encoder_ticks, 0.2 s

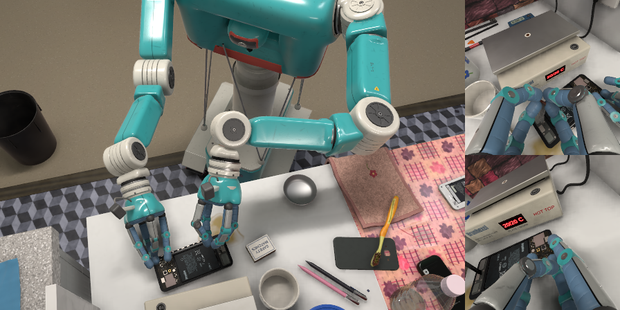R joints 78 -7 13 50 27 -49 129, 767 58 785, 68 63 -37, -3 -47 -88, 0, tips 0 16 112, 18 0 131, 0 18 129, -18 0 131. L joints 94 40 -61 85 -148 85 20, 716 162 855, 83 17 -54, 48 -72 50, 7, tips 0 10 121, 9 0 121, 0 -10 121, -12 0 122. Torso joints 187. Camera 914 276 1579, -46 -18 -87, -38 93 1
2931,1971,2192,2621,2355,1490,3512,0,0,16,112,18,0,131,0,18,129,-18,0,131,3123,2501,1356,3020,369,3015,2273,7,0,10,121,9,0,121,0,-10,121,-12,0,122,187

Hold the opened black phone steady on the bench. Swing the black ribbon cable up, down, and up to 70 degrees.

2931,1971,2193,2615,2356,1491,3511,0,0,17,111,18,0,131,0,19,129,-18,0,131,3124,2500,1357,3013,371,3011,2268,9,0,12,122,11,0,122,0,-11,121,-10,0,121,187
